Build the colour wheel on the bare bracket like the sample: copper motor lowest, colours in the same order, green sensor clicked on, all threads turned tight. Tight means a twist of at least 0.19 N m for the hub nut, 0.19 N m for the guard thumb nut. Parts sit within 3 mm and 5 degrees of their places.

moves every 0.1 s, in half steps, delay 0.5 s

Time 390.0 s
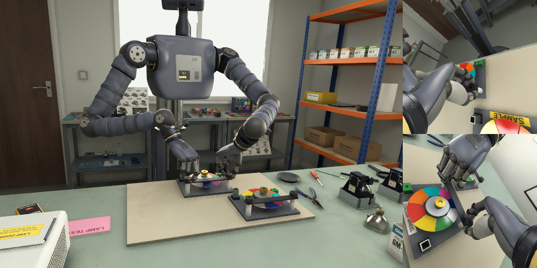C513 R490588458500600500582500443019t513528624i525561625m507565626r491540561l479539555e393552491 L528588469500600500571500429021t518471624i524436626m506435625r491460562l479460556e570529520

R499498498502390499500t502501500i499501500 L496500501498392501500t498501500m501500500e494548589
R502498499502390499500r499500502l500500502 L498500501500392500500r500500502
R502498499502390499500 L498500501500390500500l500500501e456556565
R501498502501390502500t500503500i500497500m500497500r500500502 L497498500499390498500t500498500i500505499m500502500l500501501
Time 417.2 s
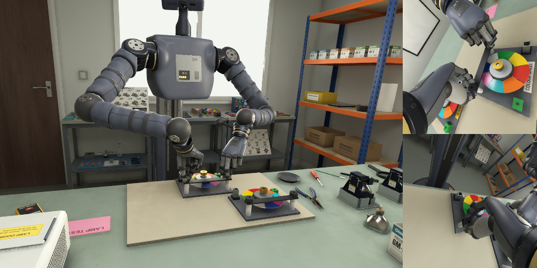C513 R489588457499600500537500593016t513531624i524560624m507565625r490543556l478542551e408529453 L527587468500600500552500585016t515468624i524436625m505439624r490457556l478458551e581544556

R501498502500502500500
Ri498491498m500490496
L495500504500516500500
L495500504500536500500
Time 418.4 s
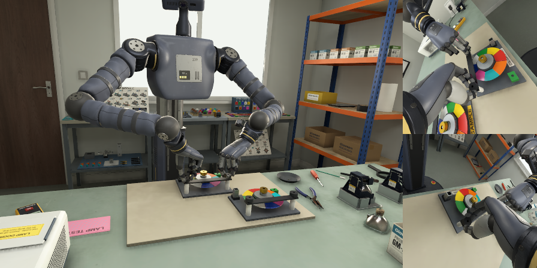C513 R489588456500600500564500577016t514531624i524563625m507562625r490543556l478542551e401528455 L528587467500600499593500537013t510466623i523435625m505441624r490457556l478458551e583537545

R498498504500512500500 Lt503482494i498518494
R498498504500526500500 L496500511
R498498504500536500500
R498498504500538500500 Lt504481494
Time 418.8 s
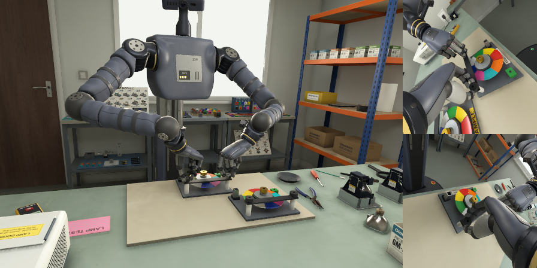C513 R489588456500600500564500577016t514531624i524563625m506562625r490543556l478542551e401528455 L528587467500600499595500532012t510466623i523435626m506442624r490457556l478458551e583536544

R499498506500530500500
Ri497489497m499491496
hold
R499498506 Lt505481493
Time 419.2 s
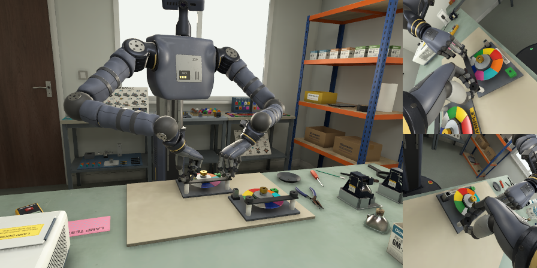C513 R489588456500600500570500571016t513531624i524563624m506562625r490543556l478542551e400528456 L528587467500600499595500532012t511466623i524435626m506442624r490457556l478458551e583536544

R500498503500500500500 L500498503500500500500
hold
hold
Rt507522492i497488496
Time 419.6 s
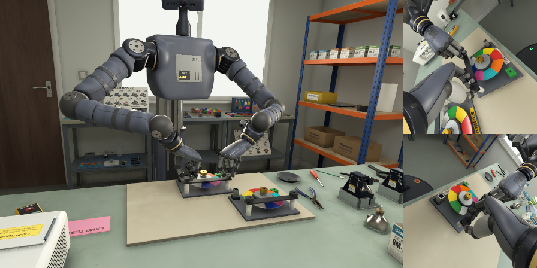C513 R489588456500600500582500557016t512531624i524563625m505561624r490543556l478542551e396528458 L528587467500600499595500532012t511466624i524436626m506442624r490457556l478458551e583536544

Lt506481493i497519493m500501499
R500500503500500500500 L500498503500500500500
Rt505521492m501492497
L500500503
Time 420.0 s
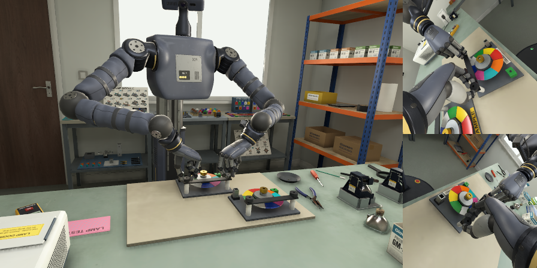C513 R489588456500600501582500557015t519532624i524563625m504561624r490543556l478542551e396528458 L528587467500600499595501532012t512466624i524435626m506443624r490457556l478458551e583536544

hold
Rt503514496i498492498m501495498 Lt504487496i497513496m500501500
Rt501503499i500498499m500499499 Lt501497499i499503499m500500501
Rt500499500i500501500m500501500 Lt500501500i500499500m500499500
R500500500t501498500i500503500m499502500 Lt500502500i501498500m500497500
Rt501497500i500504500m500503500 Lt500503500i500497500m500496500
Rt500494500i500505500m500506500r500500501l500500501 Lt501505500i500495500m500492500r500501501l500500501
Rt498493499i500506500m501508500r500499502 Lt501508500i499494499m500488500r500502504l501502503
Rt497495500i500503501m501506501r500498506l501498505 Lt502507500i499497499m500487500r500501503l501503504
Rt497498500i500501500r500499504l500499503 Lm500494501r500502506l500501503
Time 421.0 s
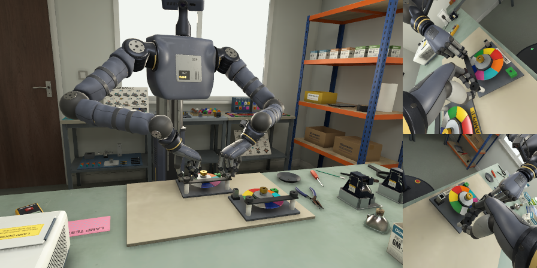C513 R489588456500600501582500558019t518529625i524565625m505562625r490543556l478542551e396528458 L528587467500600499595501532016t513468624i525433626m506442624r490457556l478458551e583536544

Rl501497504 Li500501500r500500504l500500502
R500492500500502500500t499495500i500505500m501506500r500500502l501498503 L500492500t501507500i500495500m500495501r500500504l500500502
R500472503498506501500t499486500i500514500m501514500 L498472507502500499500t500515500i500486500m500486500r500500503
R500446503497508500500t500482500i500518500m501517500r500500502l500500502 L497446510502496499500t500518500i500483500m500483500r500500502l500500502
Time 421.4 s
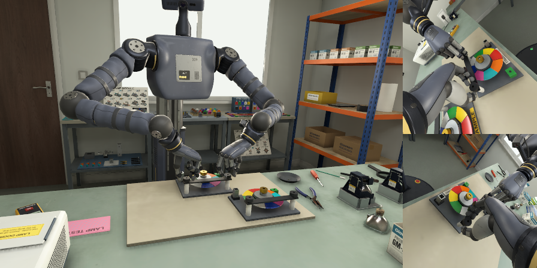C513 R489588456500600501582500557033t517523624i524571625m505570625r490541558l478541553e396528458 L527587467500600499595501532031t514475624i524428625m506430624r490458559l478460554e583537544

R500418503500512500500t500486500m500513500r500500502 L498416507502490499500r500500502
R494400499500518500500r500500502 L505394506500486500500t500507500r500500502l501500502
R479392488500526500500r500500502l500501501 L523390518501478502500r500501501
R458402477500534500500 L546404535501472502500r500501501
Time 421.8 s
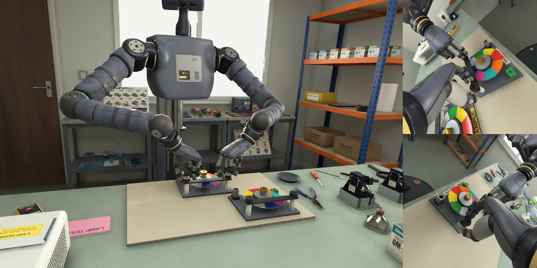C513 R489585456500600500583500556043t515518625i524576626m506576625r490541562l479538557e395527458 L527585467500600499595500532044t515483624i524423625m506423625r490459563l478461556e584536544

R431430464500536500500r500499501 L570434555500472500500l500500501
R409460455502532499500 L588466569500472500500
R404484451502524499500 L596488576501472502500
R415496456500518500500 L599498576501476502500
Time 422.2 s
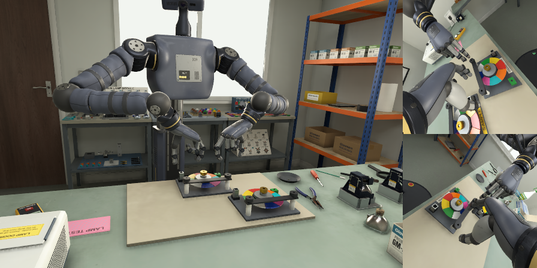C513 R488568456500600499588500547069t515505625i524589625m506589625r490541564l479539559e392522456 L528567469500600499592500540070t515496624i524411625m506411625r490459566l478461558e587531544

R437500465500512503500 L599502573502478499500
R459500475501506502500 L598502572502480499500
R482502489500502500500 L594500570500482500500
R495500496 L582500561500486500500
